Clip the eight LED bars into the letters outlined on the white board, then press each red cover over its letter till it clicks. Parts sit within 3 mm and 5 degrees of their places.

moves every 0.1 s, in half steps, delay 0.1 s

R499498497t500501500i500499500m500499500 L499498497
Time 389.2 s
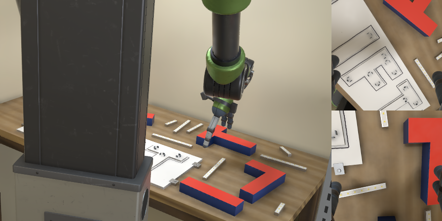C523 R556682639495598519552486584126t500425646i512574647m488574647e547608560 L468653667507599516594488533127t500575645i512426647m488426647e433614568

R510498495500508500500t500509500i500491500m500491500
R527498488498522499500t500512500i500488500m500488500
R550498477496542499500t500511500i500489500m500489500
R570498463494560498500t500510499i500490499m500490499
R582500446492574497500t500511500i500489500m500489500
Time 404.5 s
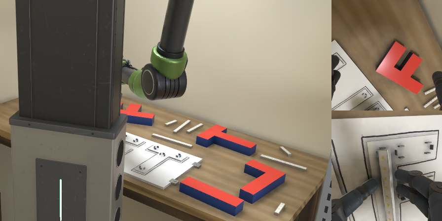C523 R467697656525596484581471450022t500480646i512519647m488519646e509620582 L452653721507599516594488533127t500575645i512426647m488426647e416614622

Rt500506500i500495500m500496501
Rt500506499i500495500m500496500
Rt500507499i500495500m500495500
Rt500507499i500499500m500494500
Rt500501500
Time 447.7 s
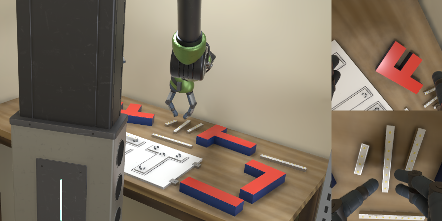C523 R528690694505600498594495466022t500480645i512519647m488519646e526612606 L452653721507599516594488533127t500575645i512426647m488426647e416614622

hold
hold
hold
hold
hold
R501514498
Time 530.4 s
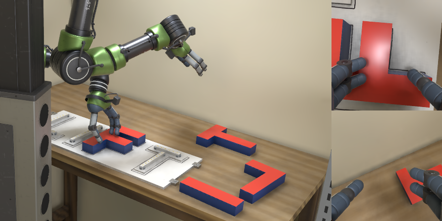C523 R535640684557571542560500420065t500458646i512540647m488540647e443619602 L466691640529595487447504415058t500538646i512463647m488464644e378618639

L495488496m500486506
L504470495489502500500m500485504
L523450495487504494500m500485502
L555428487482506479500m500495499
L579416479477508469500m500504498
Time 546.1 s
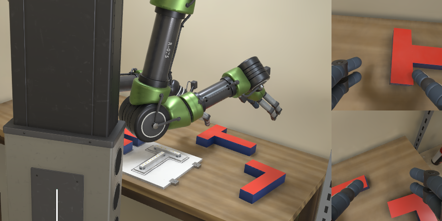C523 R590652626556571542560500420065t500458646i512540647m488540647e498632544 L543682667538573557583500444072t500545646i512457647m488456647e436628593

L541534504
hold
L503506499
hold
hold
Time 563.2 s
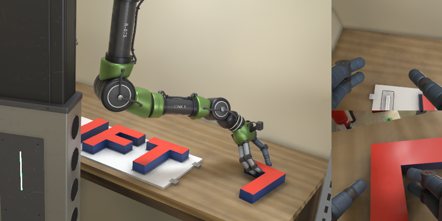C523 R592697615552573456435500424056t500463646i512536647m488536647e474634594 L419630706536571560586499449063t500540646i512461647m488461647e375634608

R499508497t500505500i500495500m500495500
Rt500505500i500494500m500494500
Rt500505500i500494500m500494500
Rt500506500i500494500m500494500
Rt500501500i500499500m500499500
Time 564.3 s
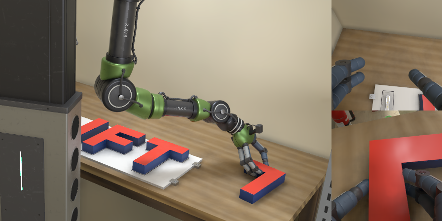C523 R592699615552573456435500424040t500471645i512529647m488529647e475634594 L419630706536571560586499449063t500540646i512461647m488461647e375634608

R498438499
R498398506500498500500
R495370513500494500500
R491354526500488500500
R486352540500482500500
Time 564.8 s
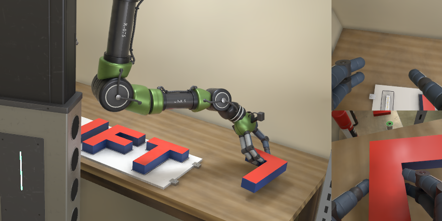C523 R592686616552573456436500423040t500472645i512529647m488528647e472634593 L419630706536571560586500449063t500540646i512461647m488461647e375634608

R477362560500474500500
R470376581500466500500
R458404602500456500500
R446432619500448500500
R434460628500442500500
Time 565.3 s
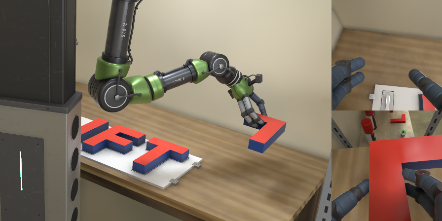C523 R587659629560573467451500413040t500472645i512529647m488528647e471633591 L419630706536571560586500449063t500540646i512461647m488461647e375634608

R425480631500440500500
R416492627500438500500
R407500622500438500500
R398500617500436500500
R394500611500436500500
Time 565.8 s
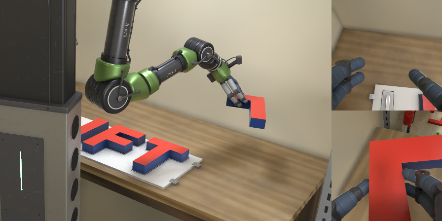C523 R573654655568573493490500401040t500472645i512529647m488528647e471633585 L419630706536571560586500449063t500540646i512461647m488461647e375634608

R385502604502436501500
R381502598502436501500
R375500592502436501500
R369500584502436501500
R364500574500436500500
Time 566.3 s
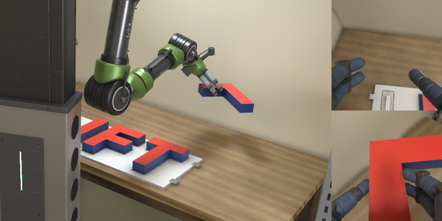C523 R551654677565573522533500406040t500472645i512529647m488528647e472632579 L419630706536571560586499449063t500540646i512461647m488461647e375634608

R359502565500434500500
R355502558500434500500
R354500549502434501500
R351500539502434501500
R350500530502434501500
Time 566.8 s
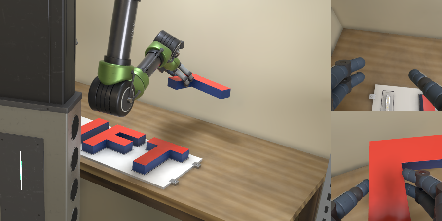C523 R523654692549572548570499429040t500472645i512529647m488528647e475631574 L419630706536571560586499449063t500540646i512461647m488461647e375634608

R347502521500434500500
R348502511500436500500
R349502502499436502500
R348500492499434502500
R349500484499434502500
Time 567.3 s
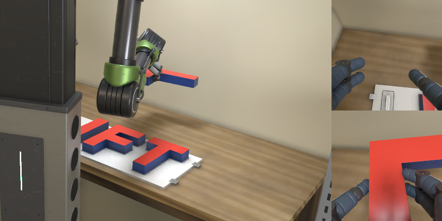C523 R492654697524572565594499466040t500472645i512529647m488528647e480631571 L419630706536571560586499449063t500540646i512461647m488461647e375634608

R352500474502434501500
R355502467502434501500
R358502457499434502500
R360502447499434502500
R364500440499434502500
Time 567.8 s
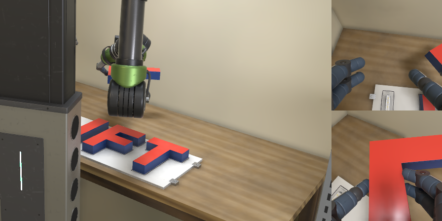C523 R462654693493572569599499511040t500472645i512529647m488528647e486631571 L419630706536571560586499449063t500540646i512461647m488461647e375634608

R369502431500436500500
R374502424500436500500
R378506417500434500500
R385514411499434502500
R394538408499438502500
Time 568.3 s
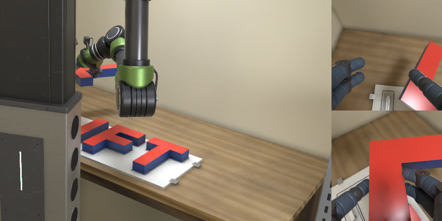C523 R435654679464572560585499553040t500472645i512529647m488528647e491631574 L419630706536571560586499449063t500540646i512461647m488461647e375634608

R406564410500442500500
R424596421500450500500
R443622433498460499500
R461640453497472501500
R477646469500482500500
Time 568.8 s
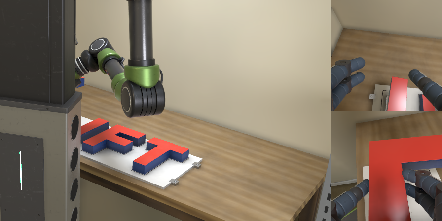C523 R416668663444572542559499580040t500472645i512529647m488528647e496631576 L419630706536571560586499449063t500540646i512461647m488461647e375634608

R489630482500490500500
R496606488
R500568494
hold
hold
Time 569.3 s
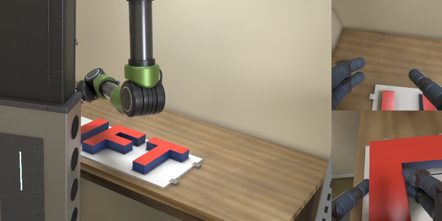C523 R413692659441572537553500585040t500472645i512529647m488528647e495632579 L419630706536571560586499449063t500540646i512461647m488461647e375634608

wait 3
Rt500522493i500479493
hold
R501498498
hold
hold
R501502498502502501500t500532487i500471490m500472490
R501504498504504501500t500535484i500469488m500470488
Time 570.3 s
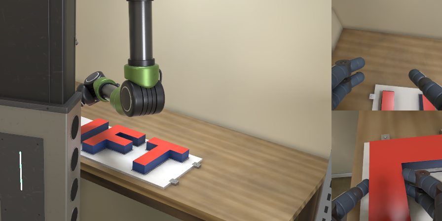C523 R413693659441572537553500585040t500471645i512528647m488528647e495632580 L419630706536571560586499449063t500540646i512461647m488461647e375634608

R501508498t500536484m500469488
R501512498i500468487
R501514498t500535484
R501516498502500501500
R501522498
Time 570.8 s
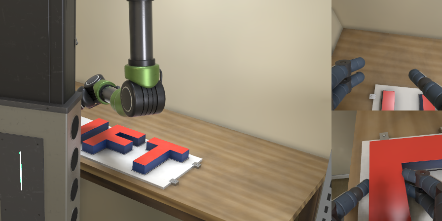C523 R413696659441571539554499584039t500472645i512528647m488528646e495632579 L419630706536571560586499449063t500540646i512461647m488461647e375634608

R501528498
R501532498
R501538496
R503538497t500536483i500470489m500470490
R503534497
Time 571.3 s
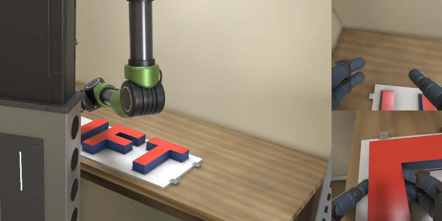C523 R413697659440569540554498584039t500472644i512528646m488528646e495632580 L419629705536571561586500449063t500540646i512461647m488461647e375634607

R503518497
R503502497
R501500496
R501500496 L501498503
hold
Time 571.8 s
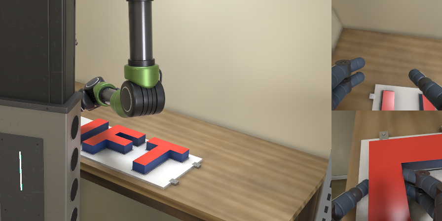C523 R413697659441570540554498584039t500472644i512528646m488528646e495632579 L418630706536571560586499449063t500540646i512461647m488461647e375635608

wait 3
R501500498t500528490i500477493m500477493
R501498498t500510497i500492498m500492498
Rt500499500i500501500m500501500
R501498498t500498500i500502500m500502500
Rt500497500i500503500m500503500
R501494498t500497500i500503500m500504500
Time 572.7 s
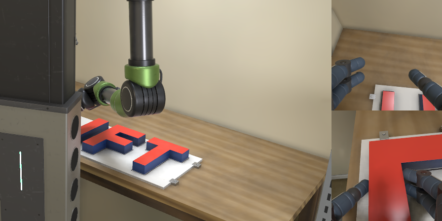C523 R413696659441571539554498584044t500469644i512530647m488530646e495632579 L419630706536571560586499449063t500540646i512461647m488461647e375635608

R501470498t500493501i500507500m500507500
R501448498t500494501i500506500m500505500
R497444501t500496501i500504500
R491454507
R480472521
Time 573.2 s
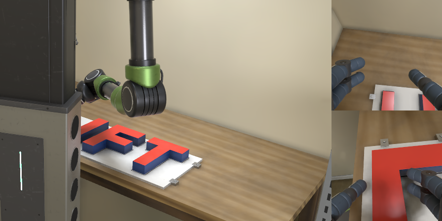C523 R413689659441571539554499584057t500462645i512536647m488536646e496632578 L419630706536571560586499449063t500540646i512461647m488461647e375634608

R466486537
R458498547
R455506550
R467512535
R481516519
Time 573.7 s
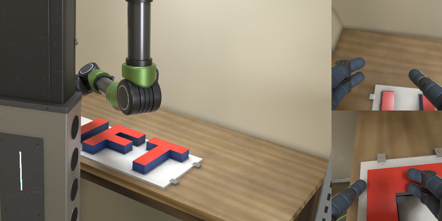C523 R406688667441571539554499584057t500462645i512536647m488536646e492634585 L419630706536571560586499449063t500540646i512461647m488461647e375634608

R494520506
R498524499
R501528496
R501532496m500502501
Rm500502502
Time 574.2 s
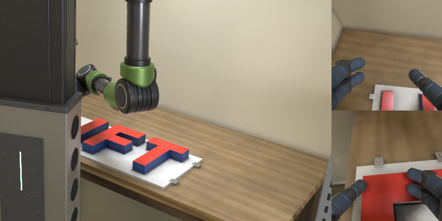C523 R405690669441570541554497584056t500462645i512536647m488535645e491634589 L419629705536571560586500449063t500540646i512461647m488461647e375634608

R502530494m500503503
hold
Rm500504504
hold
Rm500505505
R501524496t500498500i500503500m500508505
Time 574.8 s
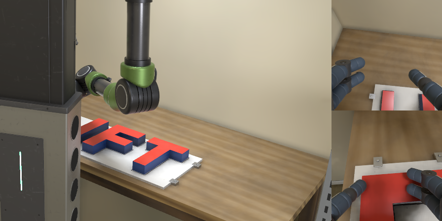C523 R405690669442569542554495584056t500462645i512536647m488535644e491634588 L419629705536571560586500449063t500540646i512461647m488461647e375634608

R501508496
R503490497i500502500m500510504
R513470500490504503500
R530452506492510504500m500510502
R560432510497522503500m500502499
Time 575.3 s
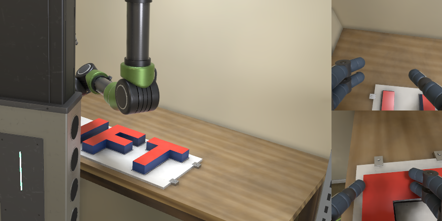C523 R406688669442571540555497584063t500461645i512539647m488543649e491634588 L418630706536571560586499449063t500540646i512461647m488461647e375635608

R591424513497532501500m500496498
R613424516499540502500
R626426521499544502500m500496498
R632430523500546500500
R633434525500548500500
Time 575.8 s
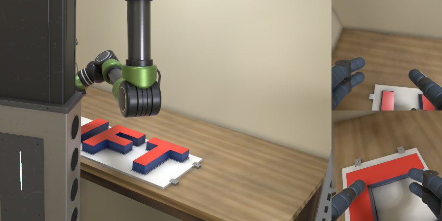C523 R426674673451571552573500569061t500461645i512539647m488539647e493632576 L419629706536571560586499449063t500540646i512461647m488461647e375635608

R634436523500550500500
R634438523500550500500
R634438523500550500500
R629440524501546498500
R612448520501540498500
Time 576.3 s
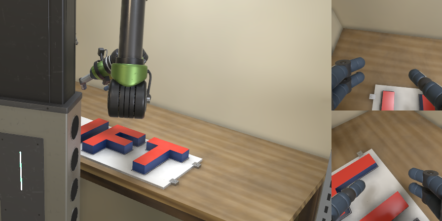C523 R453661678470571564591501541061t500461645i512539647m488539646e486628564 L419630706536571560586499449063t500540646i512461647m488461647e375634608

R588460516501532498500
R554476510
R528488505
hold
R503498499500502500500
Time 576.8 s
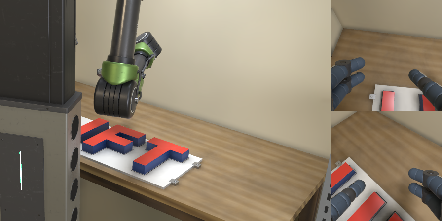C523 R467655681482571568597500526061t500461645i512539647m488539646e479628563 L419630706536571560586499449063t500540646i512461647m488461647e375634608

R501498498
hold
hold
hold
hold
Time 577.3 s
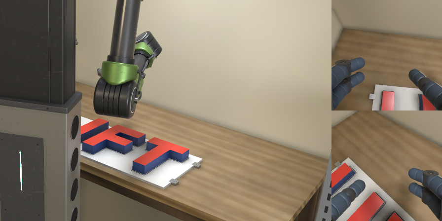C523 R467654681482571568597500525061t500461645i512539647m488539646e479628563 L419630706536571560586499449063t500540646i512461647m488461647e375634608

hold
hold
hold
hold
hold
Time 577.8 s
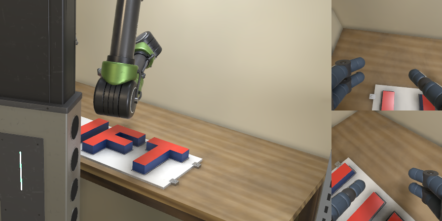C523 R467654681482571568597500525061t500461645i512539647m488539646e479628563 L419630706536571560586499449063t500540646i512461647m488461647e375634608

done
